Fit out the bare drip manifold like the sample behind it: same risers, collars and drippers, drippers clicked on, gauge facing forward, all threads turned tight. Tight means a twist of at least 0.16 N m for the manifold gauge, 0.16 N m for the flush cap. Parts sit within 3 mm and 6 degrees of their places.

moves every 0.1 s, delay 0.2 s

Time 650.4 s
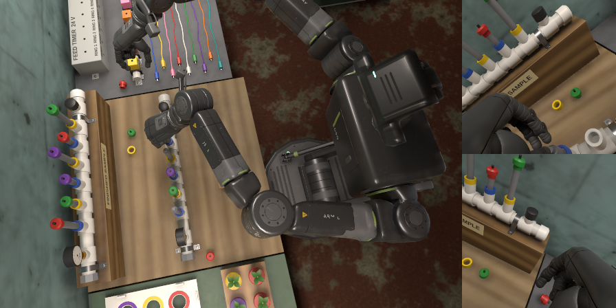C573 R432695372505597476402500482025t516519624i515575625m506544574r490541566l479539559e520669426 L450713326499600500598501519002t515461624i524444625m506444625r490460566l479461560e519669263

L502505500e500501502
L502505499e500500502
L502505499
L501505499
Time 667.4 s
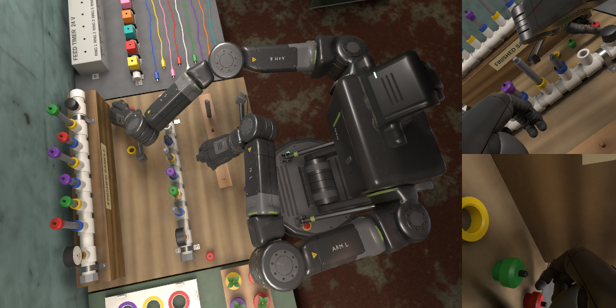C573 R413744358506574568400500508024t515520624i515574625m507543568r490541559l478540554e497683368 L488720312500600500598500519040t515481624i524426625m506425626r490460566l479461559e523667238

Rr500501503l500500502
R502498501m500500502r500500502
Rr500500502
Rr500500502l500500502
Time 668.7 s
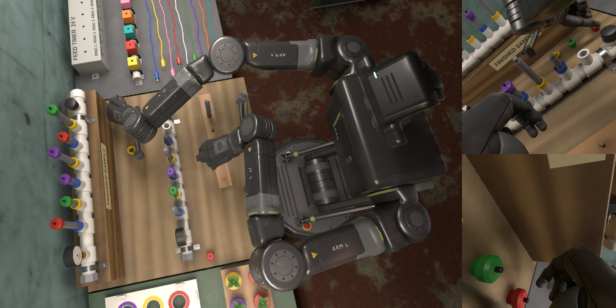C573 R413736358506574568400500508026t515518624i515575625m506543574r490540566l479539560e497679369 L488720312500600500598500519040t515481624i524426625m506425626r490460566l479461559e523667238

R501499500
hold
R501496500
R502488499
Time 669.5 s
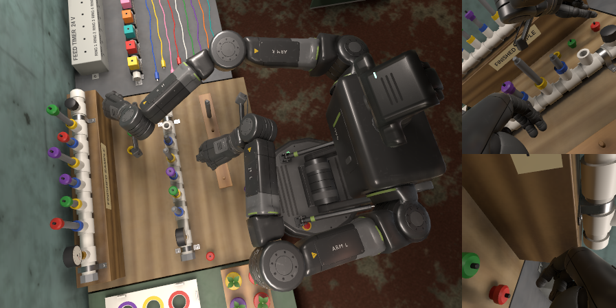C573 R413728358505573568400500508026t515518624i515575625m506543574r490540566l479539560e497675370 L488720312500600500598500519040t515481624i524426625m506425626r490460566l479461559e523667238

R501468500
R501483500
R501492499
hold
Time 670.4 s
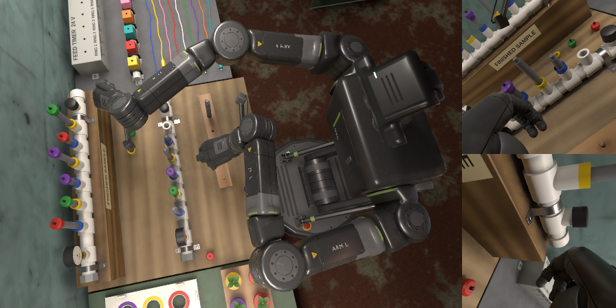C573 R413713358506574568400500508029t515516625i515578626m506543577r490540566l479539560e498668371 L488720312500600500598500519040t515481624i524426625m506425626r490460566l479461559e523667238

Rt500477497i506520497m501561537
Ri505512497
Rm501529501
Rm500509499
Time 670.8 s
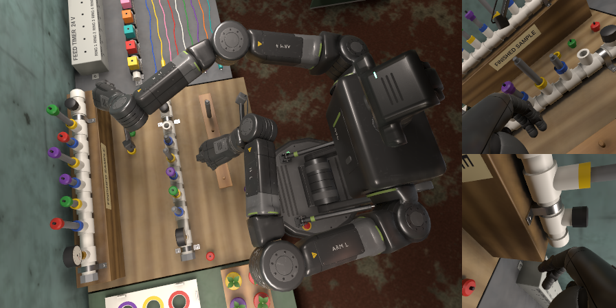C573 R413713358506574568400500508090t515491624i521603625m506590626r490540566l479539560e498668371 L488720312500600500598500519040t515481624i524426625m506425626r490460566l479461559e523667238

hold
R502504501495500500500t500505501i500494501m500494500e500498504 L502499494500498500500
R502514502486500501500t500511501i500489501m500488500 L504499483500493500500
R502521504476501502500t500515501i500488501m500488500 L506499473500488500500e506497484
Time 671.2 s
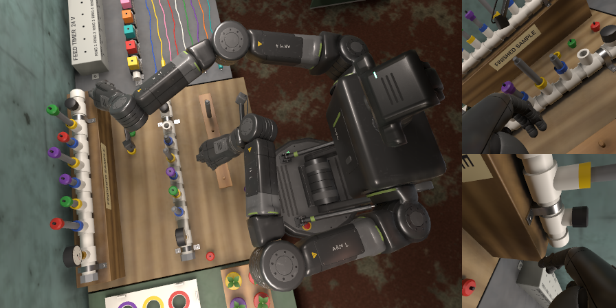C573 R413714358506575566400501508096t515489623i523604625m506605625r490540566l479539560e498668371 L488720312500600500598500520040t515481624i524426625m506425626r490460566l479461559e523667238

R502525504469501502500t500513500i501488500m500488500 L507498469500484500500e507496483
R502525506466500502500t500513500i501489500m500488500 L507498468500481500500e506498486
R502526506464500503500t500513500i500489500m500488500 L507499468500480500500e506497488
R502527505468500503500t500513500i500489500m500488500 L507500467500480500500e509487488
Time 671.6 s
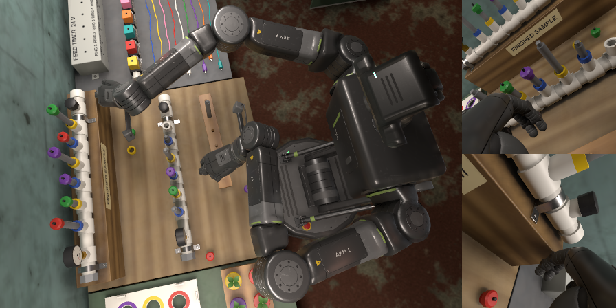C573 R413722359504591541400501508071t515504624i524590626m506591625r490540566l479539560e499669382 L490720302500600500594500535040t515481624i524426625m506425626r490460566l479461559e525666233

R502527504474500502500t500501500i499500500m500499500 L507499466500480500500e513475488
R502521502484500501500t500505500i500498500m500498500r500500499l500500499 L508498466500482499500e514476487
R501510500492500501500t500499500i500497500m500497500r499500500l500501500 L507498469500487499500e512488484
R501501499t500504500m500495500 L506499477500493499500e508497488
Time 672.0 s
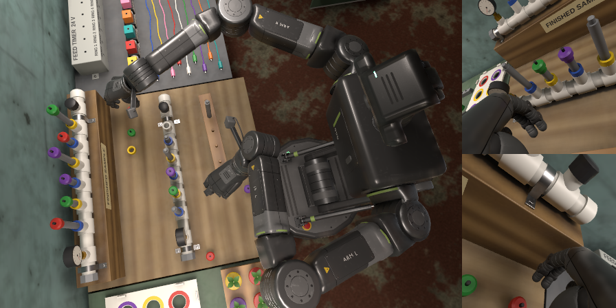C573 R413735359501600502400501508051t515515624i523581626m506581625r490540566l479539559e503677402 L493720288500600500580500561040t515481624i524426625m506425626r490460566l479461559e529659227

Rt500503500i500495500m500495500r500500501l500500501 L503500487500497500500
Rt500505499i500498499m500498499r501500500l500499500
Rt500501500i500498500m500499500
Rt500502500i500498500m500498500
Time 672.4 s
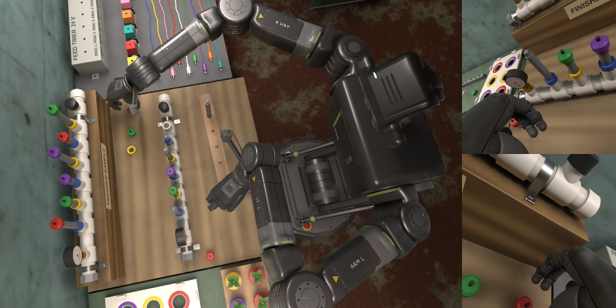C573 R413735359500600499400500508042t515518624i524576626m506575625r490540566l479539560e503678402 L494720282500600501575500566040t515481624i524426625m506425626r490460566l479461559e532658223

R501500499t500500501r499500500 L501499500
R502508499t500502500m500499500l500501500
R502517499t501508499i500496499m500496499r500500498l500501498
R502518500t500504500i500495500m500495500r501500500l501500500
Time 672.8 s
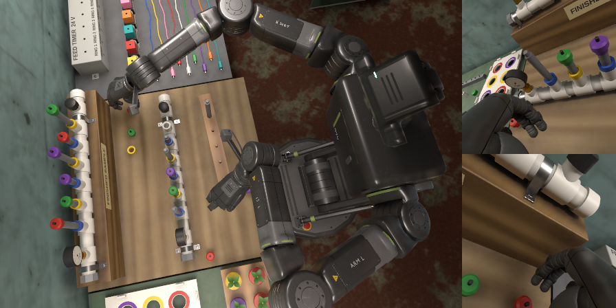C573 R413736359500600499400500508038t515520624i524574625m506573625r490540566l479539559e503678402 L494720283500600500576500566040t515481624i524426625m506425626r490460566l479461559e532658223

R501512499t500504500r500500501
R501505499t500502500i500497500m500496500l500500501
Rt500503500i500495500m500495500
Rt500503500i500495500
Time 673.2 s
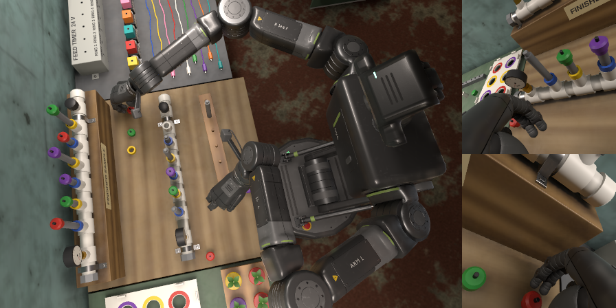C573 R413742359500600500400500508028t515526624i524569625m506569625r490540566l479539559e503681402 L494720283500600500576500566040t515481624i524426625m506425626r490460566l479461559e532658224

Rt500503500i500496500m500496500
Rt500501500i500495500m500495500
Ri500499500m501500500
Rt500509498i499497499m500498499r500500498l501500499
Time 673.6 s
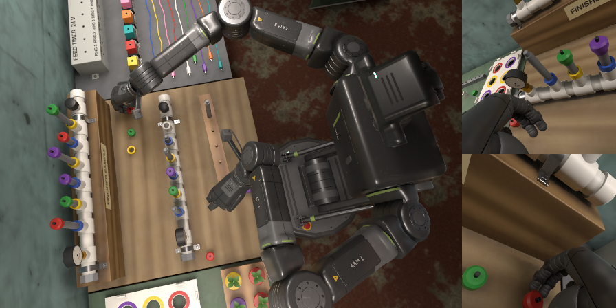C573 R413742359500600500400500508021t515528624i524564625m506564625r490540566l478539559e503681402 L494720283500600500576500565040t515481624i524426625m506425626r490460566l479461559e532658224

R502493499t501517495i499494498m500495497r500500497l501500497
R504482497500499500500t502520494i499491497m499491496
R510470491500498500500r500500497l501500497
R519462483500496500500i498489496m499490496r500500497
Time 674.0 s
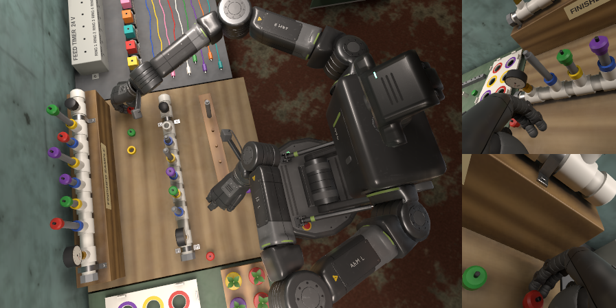C573 R413741359500600500400500508019t515530624i524564625m506564625r490540564l479539558e503681402 L494720283500600500576500565040t515481624i524426625m506425626r490460566l479461559e532658224

R528461475500494500500i498490497l501500498e505478506
R534464470500492500500t502519494r500500497l500500498
R537468468500492500500
R539472466500491499500r500501497l500500498
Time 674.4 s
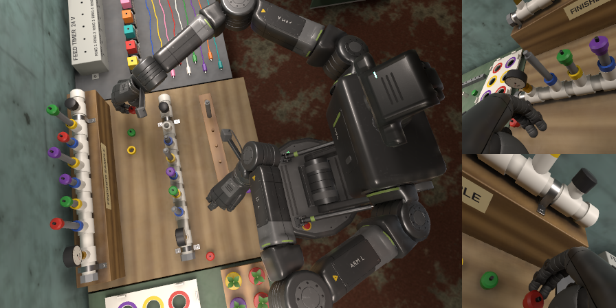C573 R421728352500600499400500502018t515530624i523563625m505563625r490540561l479539555e504675405 L494720283500600500576500565040t515481624i524426625m506425626r490460566l479461559e532658224

R539473465500491499500
R539473465500492499500
R538474466500493500500r500501498l500501499e501484494
R537475467500493500500e500483491
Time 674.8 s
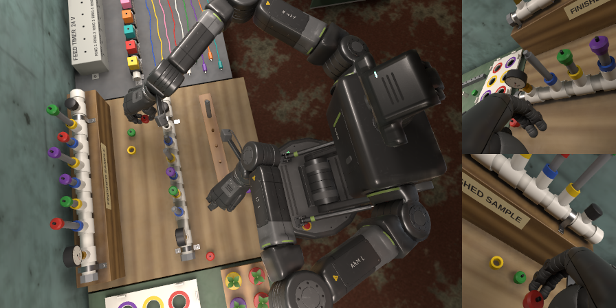C573 R435717340500600499400500491018t515530624i523563625m505563625r490541558l479539553e506669407 L494720283500600500576500565040t515481624i524426625m506425626r490460566l479461559e532658224

R531483472500495500500
R523494479500497499500m501492497r499501499l500501499
R513502488
R507503495500499500500
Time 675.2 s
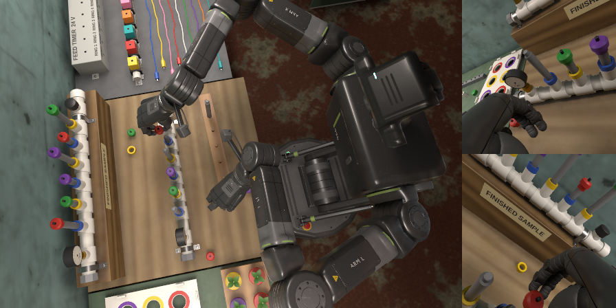C573 R448710328500600500401500483018t515530624i523563625m505563625r490542557l478540552e507663405 L494720283500600500576500565040t515481624i524426625m506425626r490460566l479461559e532658224

hold
hold
hold
hold
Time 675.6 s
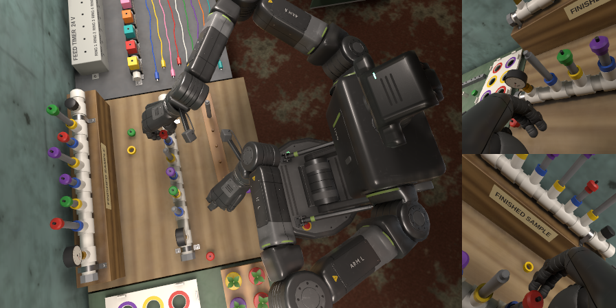C573 R450711326500600500402500482018t515530624i524563625m507563625r490542556l478541551e506663404 L494720283500600500576500565040t515481624i524426625m506425626r490460566l479461559e532658224

R501500500
R502501501
R502503501
R502504500
R501505499
R501506499
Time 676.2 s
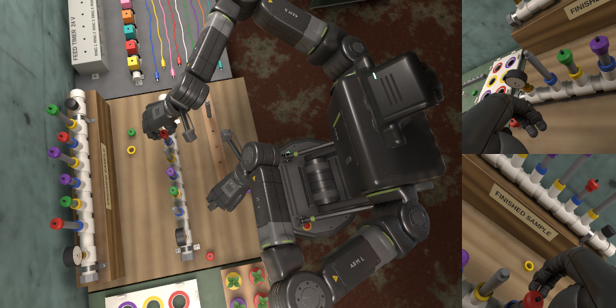C573 R450712326500600500402500482018t515530624i524563625m507563625r490542556l478541551e506664404 L494720283500600500576500565040t515481624i524426625m506425626r490460566l479461559e532658223

R501506500
R501504500
R501502500
hold
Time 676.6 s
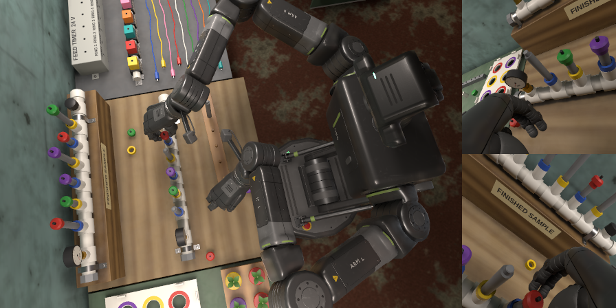C573 R450714326500600500402500482018t515530624i524563625m507563625r490542556l478541551e506665404 L494720283500600500576500565040t515481624i524426625m506425626r490460566l479461559e532658223

hold
R501499500t501512497i499493498m499494498
R501498500t500503500i500498500m500499500
Rt500499500i500501500m500501500
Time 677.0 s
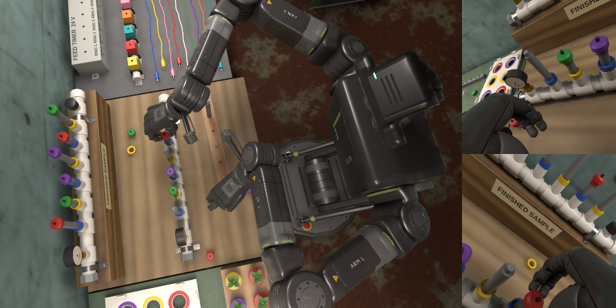C573 R450715326500600500402500482018t515530624i524563625m507563625r490542556l478541551e506665404 L494720283500600500576500565040t515481624i524426625m506425626r490460566l479461559e532658223

Rt500499500i500502500m501502500
Rt500499500i500502500m500502500
Rt500498500i500503500m500502500
Rt500493500i500507500m500507500r500499502l500499501
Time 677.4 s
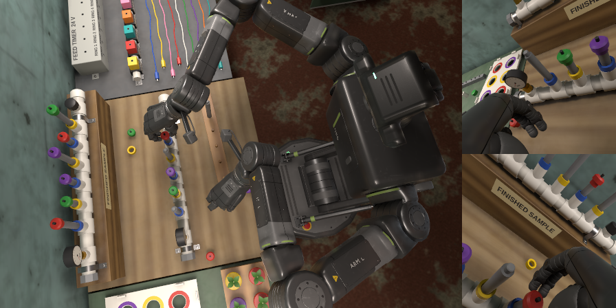C573 R450715326500600500402500482022t515527624i524565625m507565625r490542556l478541551e506665404 L494720283500600500576500565040t515481624i524426625m506425626r490460566l479461559e532658223

Rt500494500r501497503l501497503
Rm500505500r500499506l501499505
R501495499t500499500r500499504l501499503
R501489499r500500503l500500502
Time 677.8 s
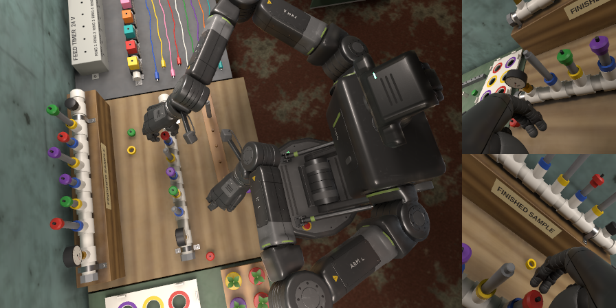C573 R450715326500600500402500482035t515522624i524571626m507571625r490540559l478539553e506665404 L494720283500600500576500565040t515481624i524426625m506425626r490460566l479461559e532658223

R501486499t500506500i500495500m500495500r500500505l500500504
R502489500
R502494500i500494500m500495500
R502498500t500505500i500494500m500495500
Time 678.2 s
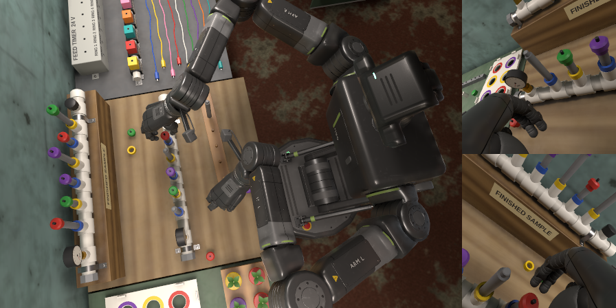C573 R450711326500600500402500482028t515525624i524568626m507569625r490540565l478539559e506664404 L494720283500600500576500565040t515481624i524426625m506425626r490460566l479461559e532658223

R501500500t500504500i500494500m500495500
Rt500504500i500494500m500495500
Rt500504500i500494500m500495500
Rt500505500i500495500m500495500
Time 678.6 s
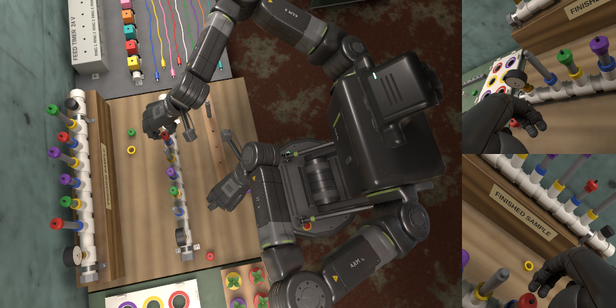C573 R450711326500600500402500482017t515530624i524561626m507563625r490540566l478539559e506664404 L494720283500600500576500565040t515481624i524426625m506425626r490460566l479461559e532658223

Rt500505500m500495500
Rt500501500m500499500
Rt500506498i499496499m499496499r500500499
Rt500502500i500499500m500499500r500500499
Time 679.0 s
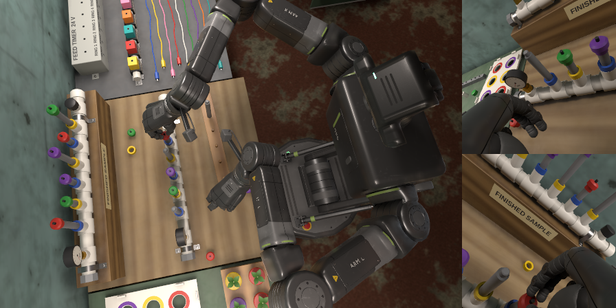C573 R450711326500600500402500482007t515535625i524557626m507557626r490540566l478539559e506664404 L494720283500600500576500565040t515481624i524426625m506425626r490460566l479461559e532658223

R501501499t500507498i499497499m500496499
R501503499t500499501i500502500m500501500r500500501
R501506499m500501500r500500501
R501507500
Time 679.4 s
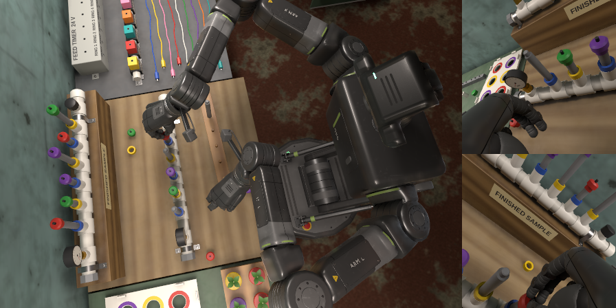C573 R450711326500600499402500482000t515539624i523554625m506555625r490540566l478539559e506664404 L494720283500600500576500565040t515481624i524426625m506425626r490460566l479461559e532658224

R501509500i501503501m500502501
R501512501t500499500e499502499
R502514501i501505502m500503502
R502516501
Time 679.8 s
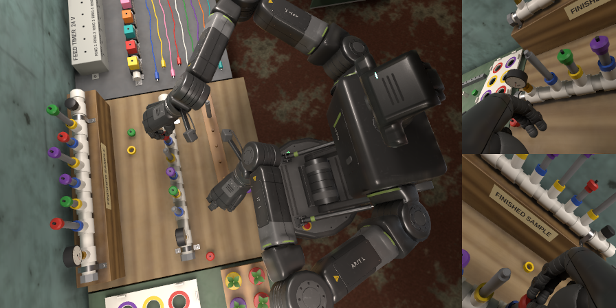C573 R450712326499600499402499482001t515538624i523554624m506554624r490540566l478539559e506664404 L494720283500600500576500565040t515481624i524426625m506425626r490460566l479461559e532658224

R502518501i502506502m500504502
R501520501m500505503
R499500500500500500500i502507503 L499500500
R500500500501500498500i502508503m501506503
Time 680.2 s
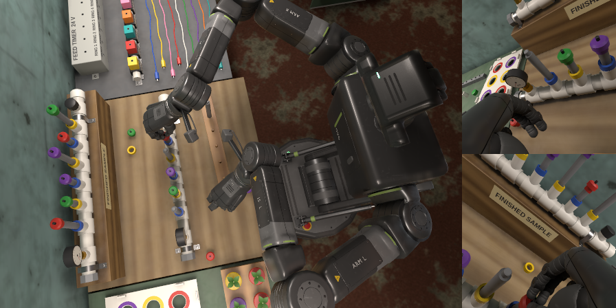C573 R450712326498600498402498482001t515537624i523553624m506554624r490540566l478539559e506664404 L494720283500600500576500565040t515481624i524426625m506425626r490460566l479461559e532658224

Ri502508503m501506503
Ri500501500
Ri499497499
Rt500501500i499496498m500506503
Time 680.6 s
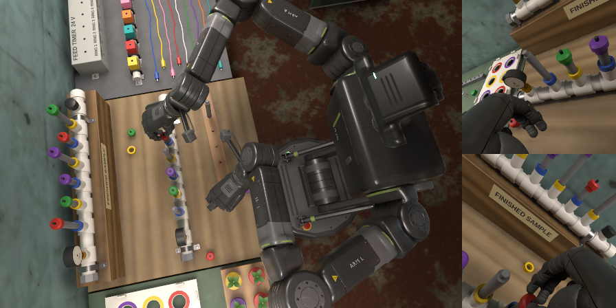C573 R449712326500600499402499482006t515537624i525561627m506555624r490540566l478539559e506664404 L493720283500600500576499565040t515481624i524426625m506425626r490460566l479461559e531658224

Rt500499500i499498499m500506503
R503496501501500499500t500496500i500503500m500509503 L502499493
R504487503t500499500i500501500m500508503 L504499483
R511482509t500495500i500505500m500513502 L506499475
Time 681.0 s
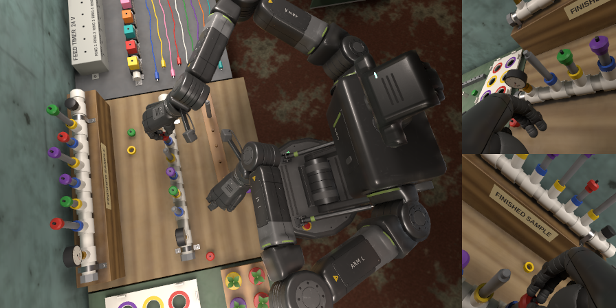C573 R450711326500600499402500482007t515536624i524558625m506558626r490540566l478539559e506664404 L494720282500600500576500565040t515481624i524426625m506425626r490460566l479461559e532658223

R520484517t500490500i500510500m500508498 L507499474
R531491526t500489500i500510500e517498530 L506499482
R537497533i500507500m500501498e522499536 L503499491
R540500536t500497500
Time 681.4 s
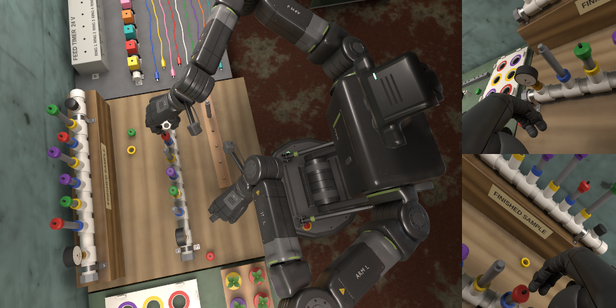C573 R455707330500600500402500482024t515529624i524565625m506570626r490540566l478539559e508662407 L495720274500600501576500566040t515481624i524426625m506425626r490460566l479461559e536659217

R541502537
R540503536
R539504534 L501500499
R532507527
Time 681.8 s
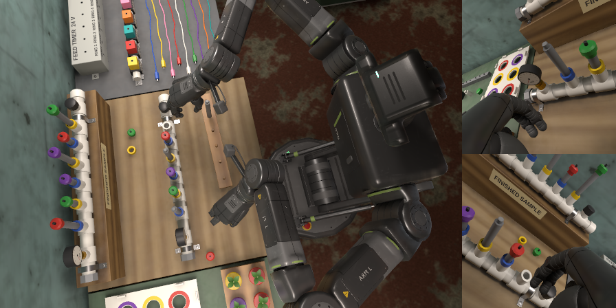C573 R472707346500600500402500482031t515524624i524570625m506570625r490540566l478539559e521664426 L496720273500600500576500565040t515481624i524426625m506425626r490460566l479461559e537659214

R523512519
R512511509
hold
hold
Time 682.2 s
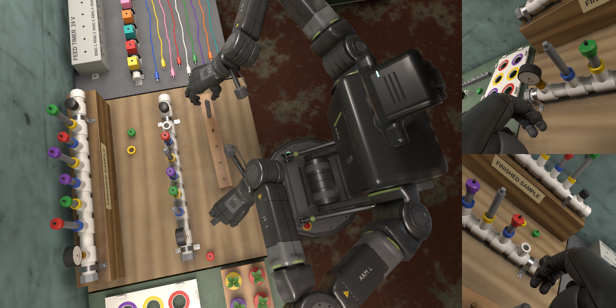C573 R481710354500600500402500482031t515524624i524570625m506570625r490540566l478539559e528668433 L496720273500600500576500565040t515481624i524426625m506425626r490460566l479461559e537659214

R501499499
hold
hold
R500513500t500505500i500496500m500496500
R500525501t500506500i500495500m500495500e502507501
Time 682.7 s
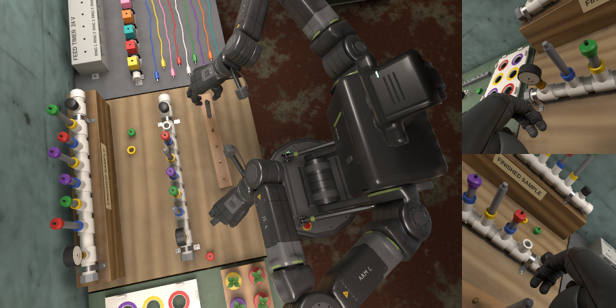C573 R481711354500600500402500482031t515524624i524570625m506570625r490540566l478539559e529669434 L496720273500600500576500566040t515481624i524426625m506425626r490460566l479461559e537659214

R501527501i500495500m500495500
R501515500t500505500i500495500m500495500
R501506499t500504500i500495500m500495500
Rt500504500i500495500m500495500
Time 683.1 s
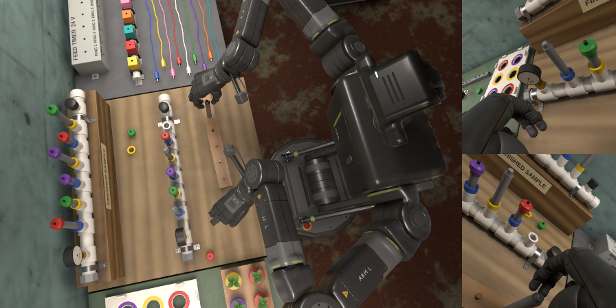C573 R481719354501600500402501482020t515529624i524565625m506565625r490540566l478539559e529671435 L496720273500600500576500565040t515481624i524426625m506425626r490460566l479461559e537659214

Rt500504500i500495500m500495500
Rt500504500i500495500m500495500
Rt500500499i500499500m500495500
Rt500503499i499498499m500499499
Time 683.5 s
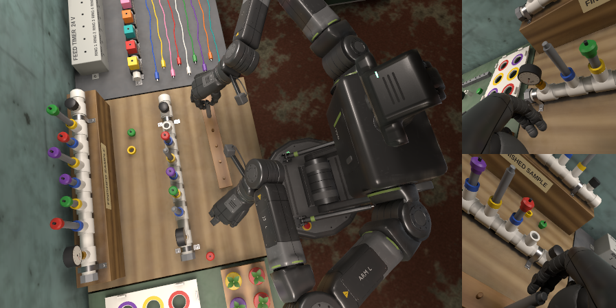C573 R481720354500600500402500482010t515533625i524559626m506558626r490540566l478539559e529671435 L496720273500600500576500565040t515481624i524426625m506425626r490460566l479461559e537659214

Rt501509497i499497498m500498498r500500498l501500499
Rt501513497i499495499m500498498r500500497l501500497
Rt501509498i499496499
R501499499r500500497l501500497
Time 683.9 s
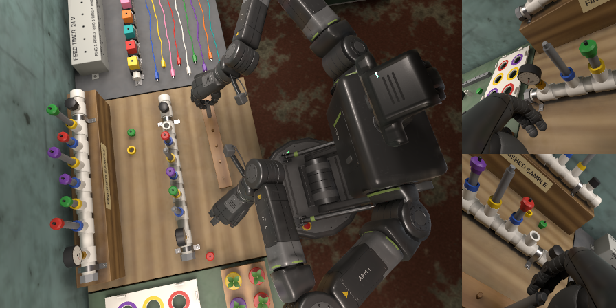C573 R481720354500600500402500482009t515534624i524558625m506558625r490540565l479539559e529671435 L496720273500600500576500565040t515481624i524426625m506425626r490460566l479461559e537659214

Ri499495498m500496498r500500497
Rr500500497l500500498
R501499499i499495498r500500497l500500498
Rt501509497l500500498
Rr500501497l500501498
R501492499l500501498
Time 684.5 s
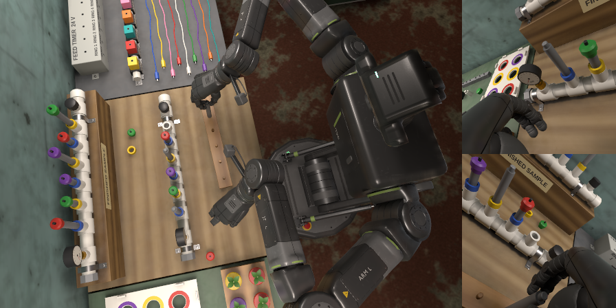C573 R481721354500600500402500482008t515535624i524558625m507558625r490540560l479539554e529671435 L496720273500600500576500565040t515481624i524426625m506425626r490460566l479461559e537659214

R501479499i499494498
R496465497r500501498l500501499
R487457494t501510497m499496498
R473460488
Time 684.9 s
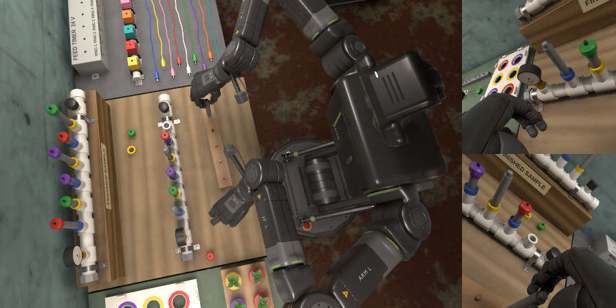C573 R481716354500600500402500482008t515535624i524558625m507558625r490541557l479540552e529671435 L496720273500600500576500565040t515481624i524426625m506425626r490460566l479461559e537659214

R458469482r499502499l500501499e478482474
R449482478t502510497e474485469
R445488477e473489466
R453496480e477496471
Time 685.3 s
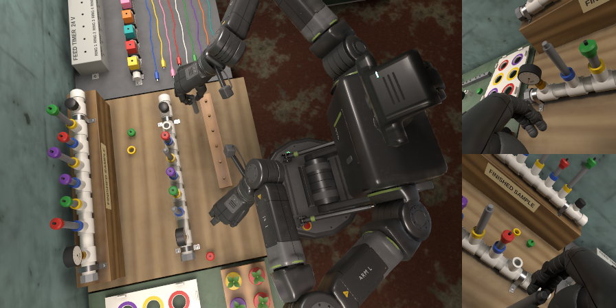C573 R469703349501600500402501482008t515535624i524558625m506557624r490543556l478542551e524665429 L496720273500600500576500566040t515481624i524426625m506425626r490460566l479461559e537659214

R466505485e483500478
R481509491e490505489
R493506496e495504495
R499501499e499501499
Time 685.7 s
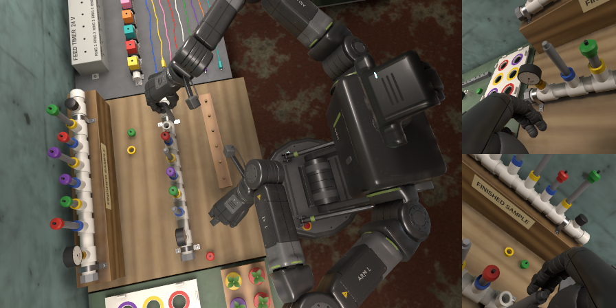C573 R452703343501600500402501482008t515535624i524558625m506557624r490543556l478542551e515662417 L496720273500600500576500565040t515481624i524426625m506425626r490460566l479461559e537659214

hold
hold
hold
R499500498
